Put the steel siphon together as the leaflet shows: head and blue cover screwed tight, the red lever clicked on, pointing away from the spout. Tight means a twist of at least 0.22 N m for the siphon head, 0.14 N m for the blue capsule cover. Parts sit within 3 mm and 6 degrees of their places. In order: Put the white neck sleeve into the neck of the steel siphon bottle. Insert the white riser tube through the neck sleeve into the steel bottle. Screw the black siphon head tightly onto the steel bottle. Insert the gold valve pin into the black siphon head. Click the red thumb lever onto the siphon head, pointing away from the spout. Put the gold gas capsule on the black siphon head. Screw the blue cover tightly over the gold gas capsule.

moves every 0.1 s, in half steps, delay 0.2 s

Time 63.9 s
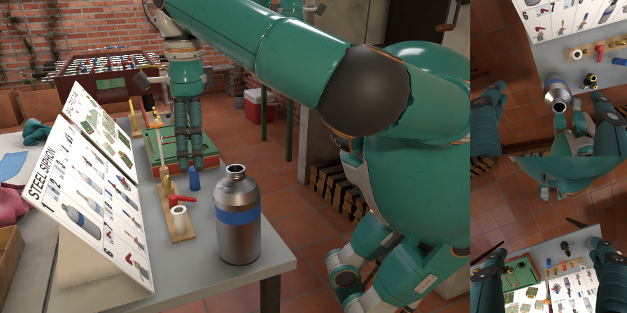C526 R533531458500600500505500400126t500425646i512574647m488574647e514509520 L478552378500600500495500600126t500575645i512426647m488426647e531520332

hold
R502492501 L500490500
R504476499499500502500e511472504 L502472501499500502500e499492504
R506458500499500504500e519452506 L504450501501500504500e502476507
R506444500e525442506 L504438501501500504500e510458509
R504448501501500503500e523450501 L504444499e508462515
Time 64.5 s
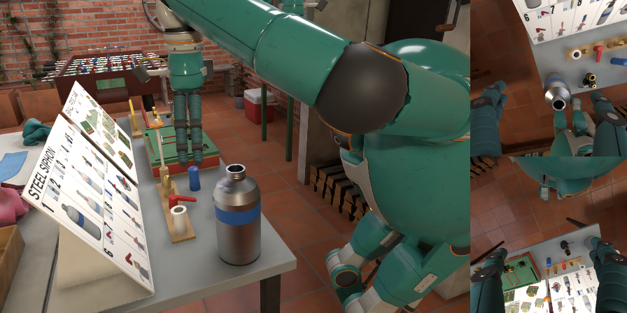C526 R533525458499600500505500400126t500425646i512574647m488574647e516503521 L478546379498600500495500600126t500575645i512426647m488426647e531517333

R502454501e525456502 L502454501e510462516
R500458500500500500500e528456505 L498458499e515456518
R496472501e528468509 L496476499e515464520
R491488501499500496500e528478511 L494496500499500497500e514476521
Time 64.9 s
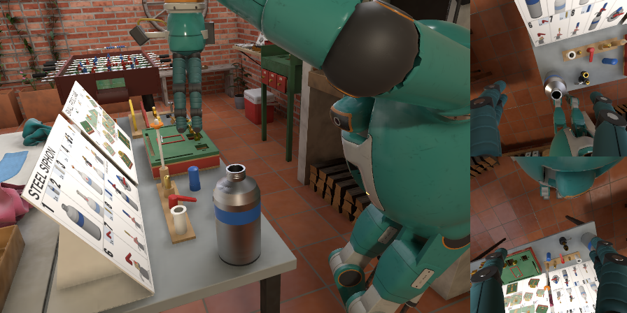C526 R534514458498600500505500400126t500425646i512574647m488574647e522492522 L479534378498600500495500600126t500575645i512426647m488426647e533508337

R487504500 L494514500499500496500
R492508499501500496500 L494516500
R496504499501500498500
hold
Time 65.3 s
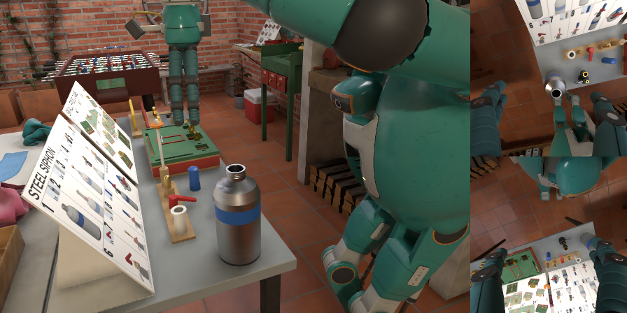C526 R532514458501600500505500400126t500425646i512574647m488574647e525491523 L478536378501600499495501600126t500575645i512426647m488426647e535506340

hold
B500501503
B502507513
B506515528
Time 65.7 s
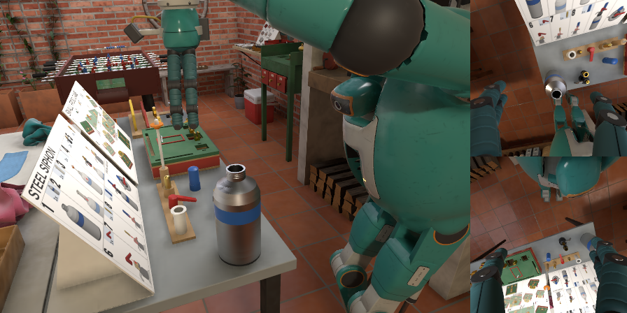C526 R533513458500600500505500400126t500425646i512574647m488574647e525490523 L478535378500600499494501600126t500575645i512426647m488426647e535505339

B508523543
R499500491 B509528551
B509529553
B508526548
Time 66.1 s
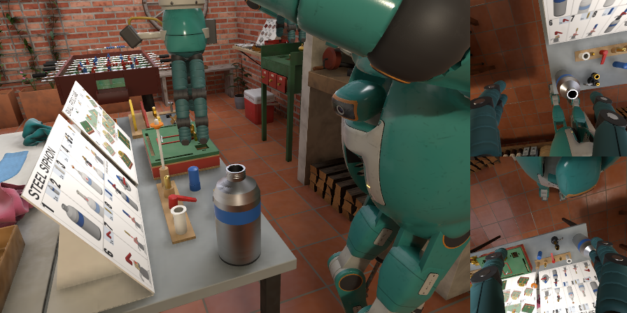C526 R528514440500600500517500401126t500425646i512574647m488574647e513491504 L483535354500600499483501599126t500575645i512426647m488426647e545505323

B506520537
B504511521
hold
hold
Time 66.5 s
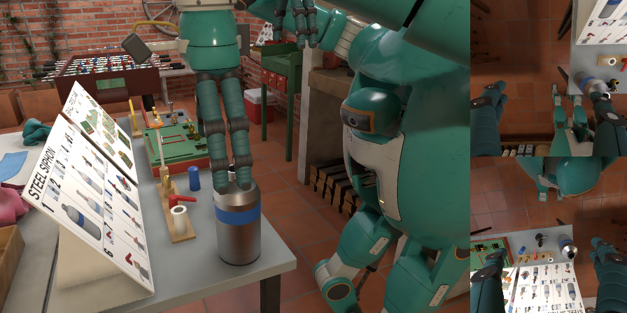C526 R527513421500600501528500404126t500425646i512574647m488574647e505490484 L492535331500600500472500596126t500575645i512426647m488426647e557505307

hold
hold
hold
hold
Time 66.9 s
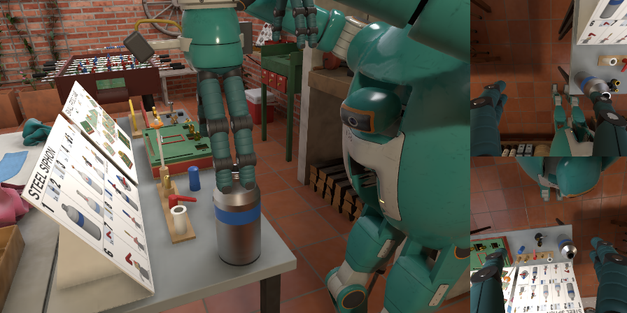C526 R527513423500600500528500404126t500425646i512574647m488574647e505490484 L492535333500600499472501596126t500575645i512426647m488426647e557505308

hold
hold
hold
hold
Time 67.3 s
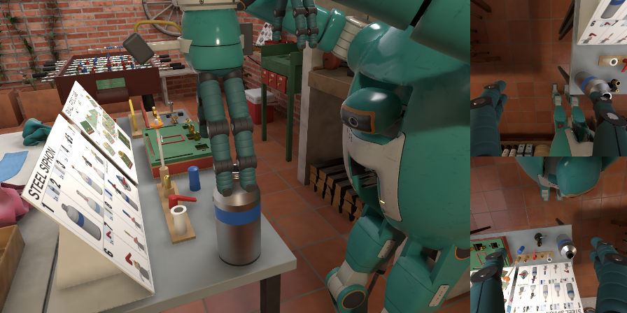C526 R527513422500600500528500404126t500425646i512574647m488574647e505490484 L492535332500600499472501596126t500575645i512426647m488426647e557505308

E493500
E471499
E439498
L500500500 E410497
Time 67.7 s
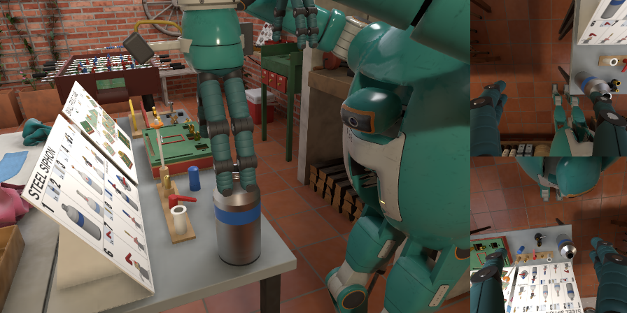C526 R527513422500600500528500404126t500425646i512574647m488574647e505490484 L492535332500600499472501596126t500575645i512426647m488426647e557505308

E396497
E402497
E428498
hold
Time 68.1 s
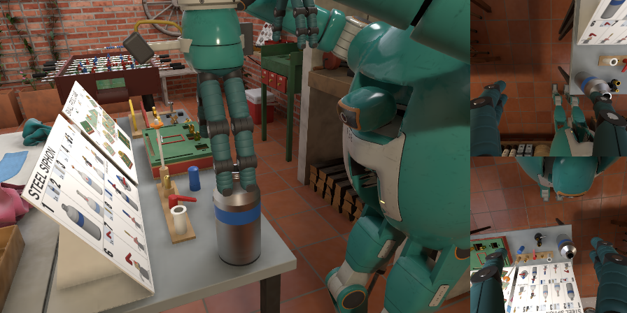C526 R527513422500600500528500404126t500425646i512574647m488574647e505490484 L492535332500600499472501596126t500575645i512426647m488426647e557505308

hold
hold
hold
hold
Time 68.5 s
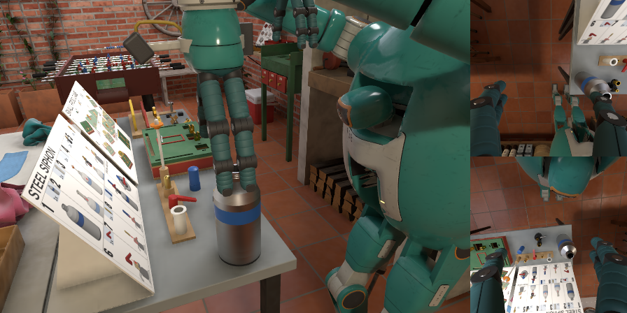C526 R527513422500600500528500404126t500425646i512574647m488574647e505490484 L492535332500600499472501596126t500575645i512426647m488426647e557505308

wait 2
R484500496500492500500t500502501i500498501m500498501e500500502 L508514506504506508500e521502479
R466500493500484500500t500507503i500494502m500494502e500500504 L516528514506512518500e545506461
R450502487500478500500t500504500i500498500m500498500e500500502 L525542519511516526500e561518448
R440504486500472502500t500508503i500494502m500494502e502498502 L529548525513520532500
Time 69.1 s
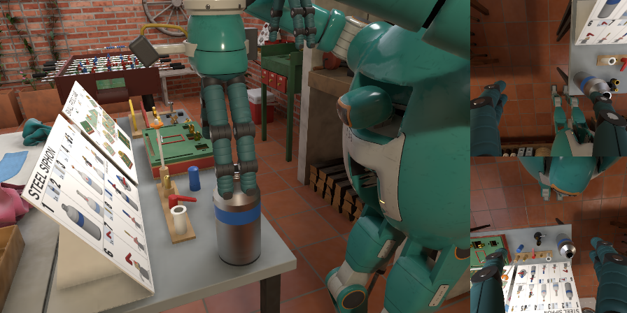C526 R524513422501600500533500406126t500427647i512572647m488572647e505491484 L493538333494600502476497597126t500575645i512426647m488426647e561506304

R440512486500470502500t500498498i500500499m500500499e502496504 L531554525513520534500
R444520487500470502500t500501498i500498499m500498499e504490508 L531552525515520534500
R448530489500470500500e504492510 L531552527515522532500
R452536491500468500500t500506499i500495499m500495499e504494510 L531552527515522534500
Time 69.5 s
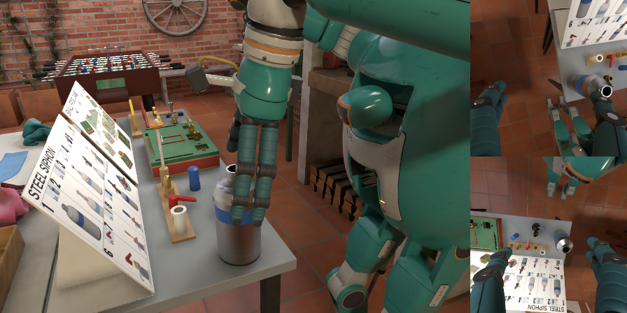C526 R511516418500600500553500415120t500431647i512568648m488568648e505490485 L499549339470595513493484599126t500575645i512426647m488426647e577513292

R456542491500470502500t500504499i500497499m500497499e504494508 L529552525515522534500
R458548491500470502500t500505500i500493500m500493500e500500506 L531556525515522534500
R458550491500470502500i500496500m500496500e494512500 L527552527515522534500
R460552491500470500500t500506500i500495500m500495500e488526496 L523550527515520534500
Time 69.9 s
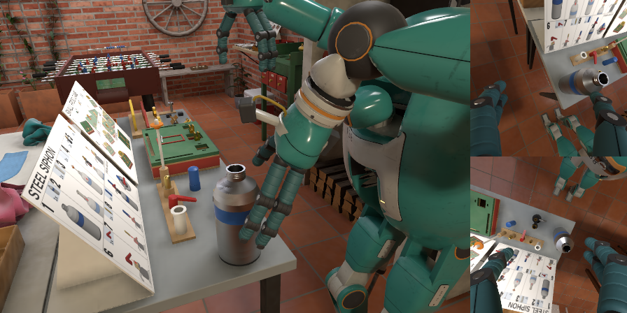C526 R501525416500600500571500430110t500436645i512563647m488563647e506489487 L505561345451583528515476596126t500575645i512426647m488426647e594518286

R460554491500468500500t500507500i500496500m500496500e486532494 L519550528515520534500
R460556491500468500500i500496500m500496500 L519552530515522534500t500499500i500501500m500501500
R462554491500470502500t500506500i500495500m500495500 L515548530515522536500
R464554491500472502500 L511546528513520534500
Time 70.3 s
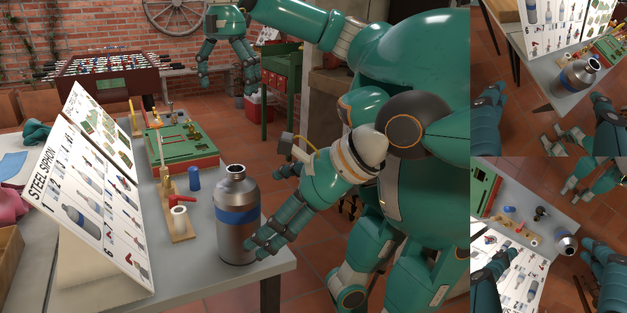C526 R492537414501600500585500448097t500443645i512558647m488558647e503495486 L509572352438565544537474589126t500575645i512426647m488426647e606522284

R468544493500476500500t500506500i500495500m500495500 L507538524511516528500
R474536495500480500500t500501500i500495500m500495500 L503532520511514524500
R478532495500482500500i500495500m500495500 L501526520509512522500
R478532495500482500500t500501500i500495500m500495500 L498526518506510518500t500497501i500502501m500502501e498542502
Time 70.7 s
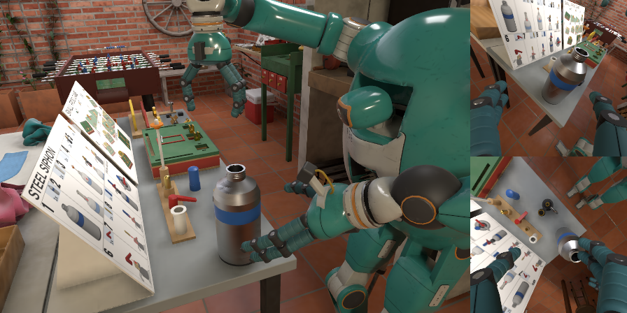C526 R485546412500600500594500465087t500448645i512552647m488552647e501502484 L511580357433547558554477581126t500574645i512427647m488427647e609530283

R478528495500484502500t500502500i500495500m500495500 L496526516506510518500t500494502i500505502m500505502e512576508
R480526497500486502500t500503500 L496524516506512518500t500498501i500502501m500502501e524604515
R482526494500486500500t500504500 L498522516506512518500t500496501i500503501m500503501
R478536495500482500500i500496500m500496500 L495526520507514522500t500501499i500499499m500499499
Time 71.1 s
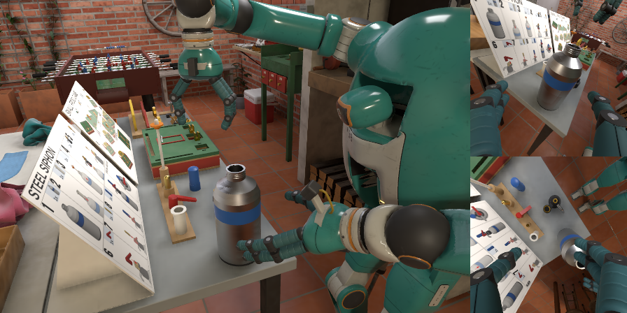C526 R480553411500600500597500477080t500449645i512547647m488547647e500506482 L510585362433535566563480575123t500570647i512430648m488430648e611545285

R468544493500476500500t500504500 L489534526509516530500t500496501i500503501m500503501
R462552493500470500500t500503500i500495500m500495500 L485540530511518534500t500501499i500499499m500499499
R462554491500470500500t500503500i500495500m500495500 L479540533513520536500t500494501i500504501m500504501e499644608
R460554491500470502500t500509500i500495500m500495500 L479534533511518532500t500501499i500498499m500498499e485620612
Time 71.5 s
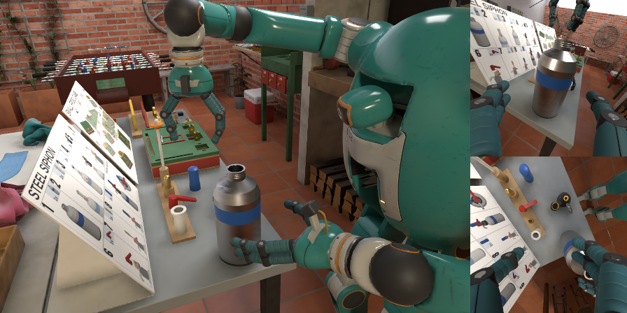C526 R474562409501600500600499494072t500453645i512543647m488543647e499512479 L509593367437517575575489565120t500568647i512431648m488431648e616577299

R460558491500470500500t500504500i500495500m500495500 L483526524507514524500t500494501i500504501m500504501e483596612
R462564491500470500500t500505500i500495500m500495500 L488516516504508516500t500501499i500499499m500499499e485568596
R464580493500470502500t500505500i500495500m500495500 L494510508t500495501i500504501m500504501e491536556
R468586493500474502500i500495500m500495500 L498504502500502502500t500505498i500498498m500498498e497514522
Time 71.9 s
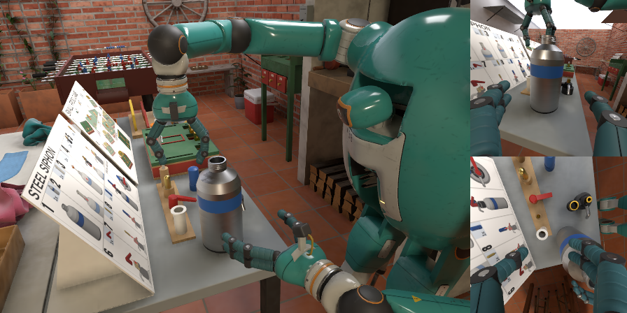C526 R465575407501600500599499517061t500459646i512538647m488538647e498519474 L505598373444500583583499556115t500565647i512433648m488433648e613598323

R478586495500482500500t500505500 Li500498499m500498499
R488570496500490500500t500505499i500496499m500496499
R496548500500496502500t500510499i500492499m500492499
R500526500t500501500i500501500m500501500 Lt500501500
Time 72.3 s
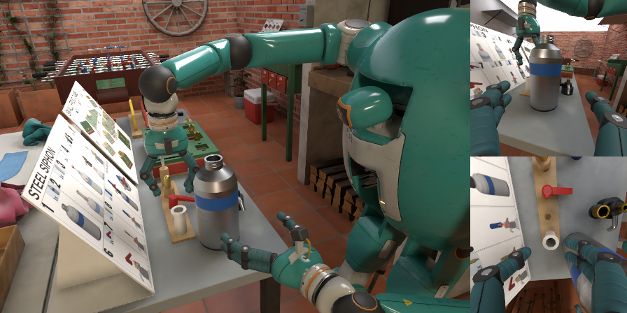C526 R460593406501600500595499531050t500465645i512533647m488532646e498529470 L505599374445500583583500555120t500569645i512432647m488432647e612600325

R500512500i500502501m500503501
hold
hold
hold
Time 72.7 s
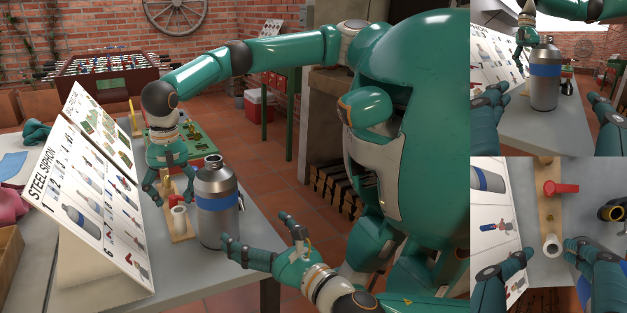C526 R460596406500600500595500531048t500467645i512532647m488533647e498531470 L505599374445500583583500555122t500570645i512431647m488431647e612600325

hold
L492500500
L484500502
L471498521500498500500
Rm500500499 L461498541
L461500549
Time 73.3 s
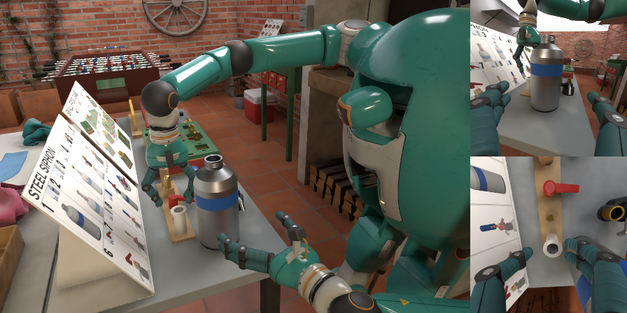C526 R460596406500600500595500531049t500467645i512533647m488533647e498531470 L503599374445500583583500555122t500570645i512431647m488431647e609600326

L467500545
Rm500501500 L477500531
L487500520
L494500510
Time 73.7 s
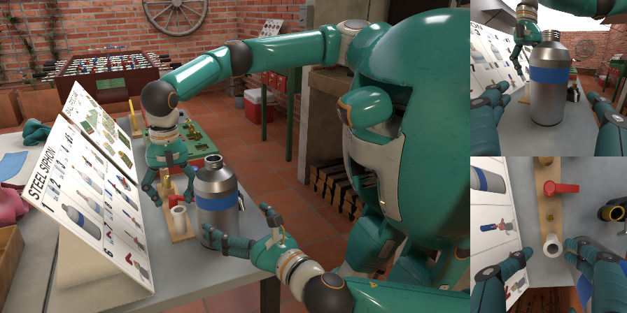C526 R460596406500600500595500531048t500467645i512533647m488532646e498531470 L495599384444500583583500556122t500570645i512431647m488431647e602601330

L498500504
hold
hold
hold
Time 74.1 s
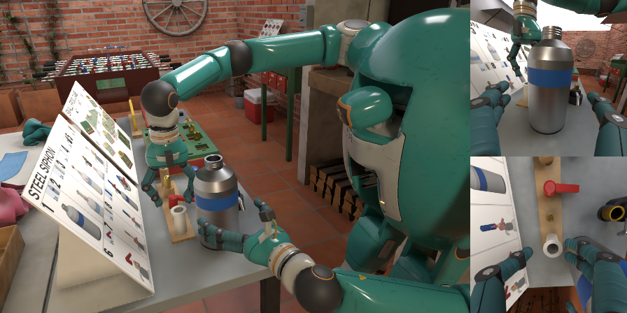C526 R460596406500600500595500531049t500467645i512533647m488532646e498531470 L493599386444500583583500556122t500570645i512431647m488431647e601601331

R496500500 L494502510
R494500502m500502501 L489506522t500499500
R492500502m500501500 L481508535i500501500m500501500
R490500502 L473508541t500497500i500503500m500503500
Rm500499500 L471506545t500495502i500503501m500503501
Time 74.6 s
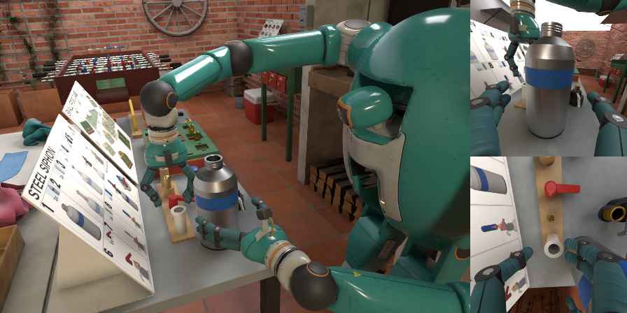C526 R459596406500600500595500531049t500467645i512533647m488534647e498531469 L491600390444500583583500556121t500569645i512431647m488431647e598602333

L473502543t500497500i500502500m500502500
R500500500 L473500541t500496501i500503501m500503501
L473500539500500500500t500489502i500509502m500509502
L479500531t500500499i500499500m500499500
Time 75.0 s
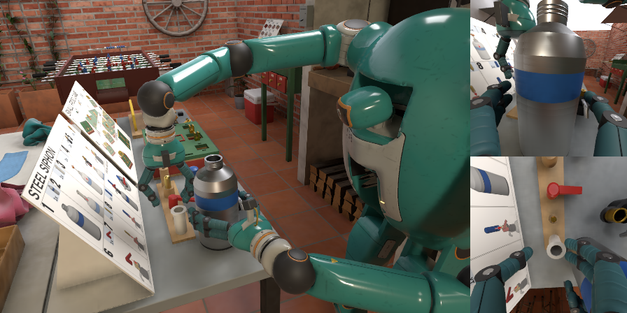C526 R458596406500600500595500531049t500467645i512533647m488533647e498531469 L485601400444500583583500556113t500565646i512435647m488435647e591602338

L487500520t500492501i500506501m500506501
L494500510t500505498i500498498m500498498
Lt500497501i500502500m500502500
L500500500t500487501i500509501m500509501
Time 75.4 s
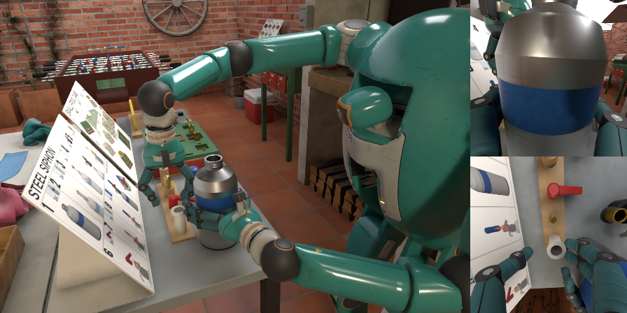C526 R458596406500600500595500531049t500467645i512533647m488533647e498531469 L482601405444500583583500556102t500559647i512440648m488440648e588602341

Lt500498499i500501499m500501499
Lt500494498i500507498m500507498
Lt500497498i500506498m500506498
Lt500494499i500509499m500509499
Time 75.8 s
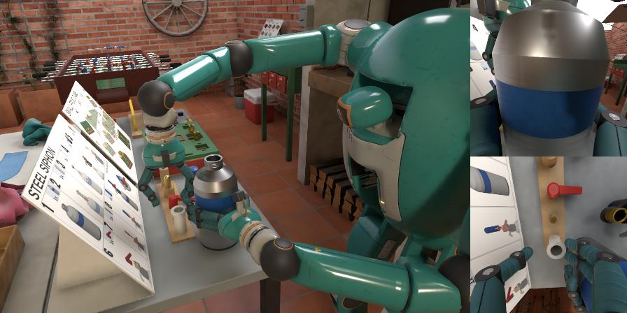C526 R458596406500600500595500531049t500467645i512533647m488533647e498531469 L482601405444500583583500556094t500555646i512444648m488444648e588602341

Lt500494500i500512500m500512500
Lt500494500i500512500m500512500
Lt500502500i500501500m500501500
Lt500491500i500506500m500506500
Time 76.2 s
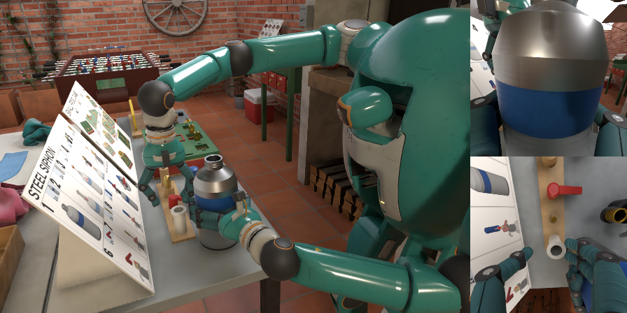C526 R458596406500600500595500531049t500467645i512533647m488533647e498531469 L482601405444500583583500556077t500549646i512455647m488455647e588602341

Lt500479498i500514499m500514499
Lt500472497i500519498m500519498
Lt500475497i500519498
Lt500472496i500525497m500525497
Lt500473496
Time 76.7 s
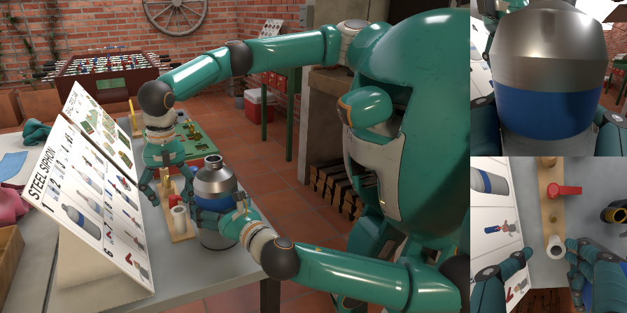C526 R458596406500600500595500531049t500467645i512533647m488533647e498531469 L482601405444500583583500556073t500546645i512455646m488455646e588602341

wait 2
L502492496
L506486492
L516486486
L525490479
L531496475
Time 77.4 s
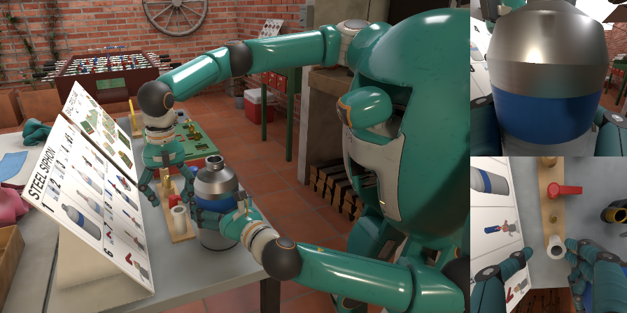C526 R458596406500600500595500531049t500467645i512533647m488533647e498531469 L483599403444500583583500556073t500545645i512455646m488455646e589602339

L527498475
R510500496 L518504486
R516498494e500490502 L508510494
R518496492 L502508500
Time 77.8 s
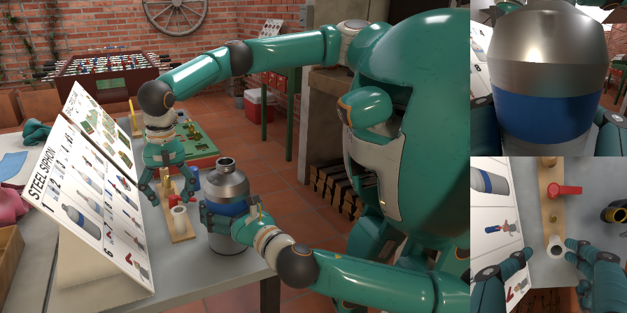C526 R459596406500600500595500531049t500467645i512533647m488533647e498531469 L489599398444500583583500556073t500545645i512455646m488455646e595603336

R516494494 L500502500
R512500496
hold
hold
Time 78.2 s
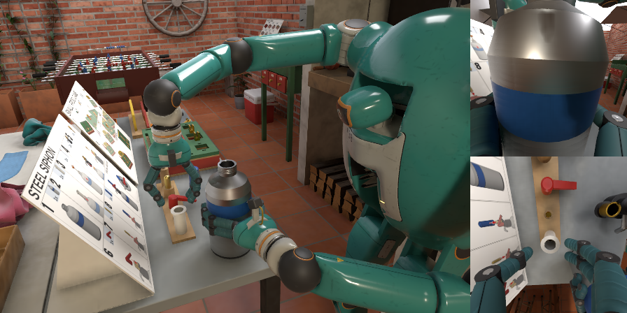C526 R462595405500600500595500531049t500467645i512533647m488533647e498529469 L489600398444500583583500556073t500545645i512455646m488455646e595603337

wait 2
L500502500498500498500
L498502500
hold
L498502500500500498500
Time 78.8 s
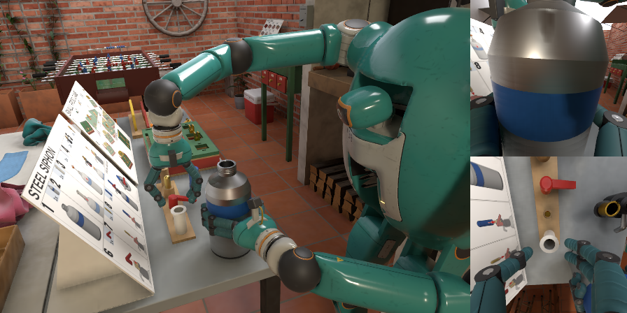C526 R462596404500600500595500531049t500467645i512533647m488533647e498529469 L489601399444501583583500556073t500545645i512455646m488455646e595602336

hold
hold
R500510500t500501500i500499500
R500522500t500504499i500496499m500497499
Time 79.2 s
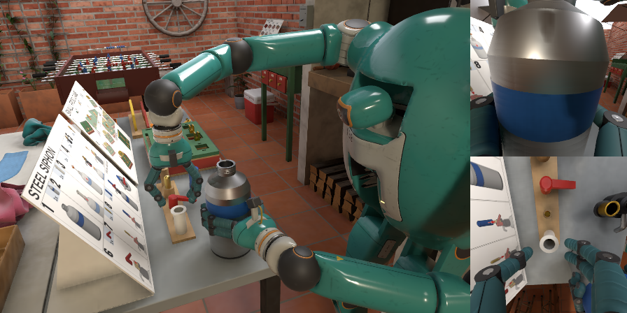C526 R462596404500600500595500531049t500467645i512533647m488533647e498529469 L489601399444501583583500556073t500545645i512455646m488455646e595602336

R500534500t500503500i500496500m500497500
R500536498i500498500
R500532498t500505499i500496499m500496499
R498522500t500501500i500499500m500499500
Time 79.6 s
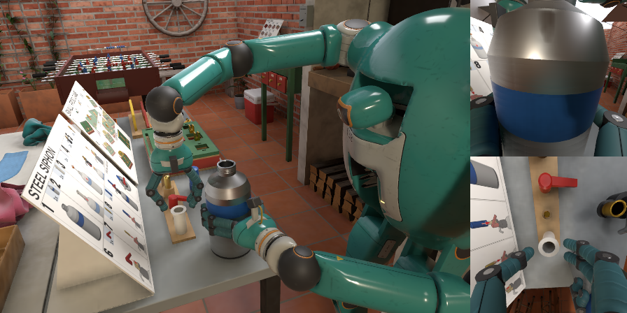C526 R462601404500600500595500531043t500469645i512529647m488531646e498533469 L489601399444501583583500556073t500545645i512455646m488455646e595602336

R498512500t500503500i500496500m500497500
Rt500499501i500500501m500499501
Rt500502500i500498500m500498500
Rt500503500i500496500m500497500
